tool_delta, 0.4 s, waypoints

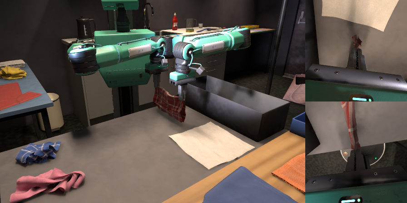R 15 387 1108, 0 100 2, -83 1 -56, 2. L 125 389 939, 0 100 0, -83 0 -56, 2. Base. Camera 534, -1 40 92, 100 2 0

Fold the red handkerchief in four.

R500513523506501499503 L501513522507500501503 B500500500
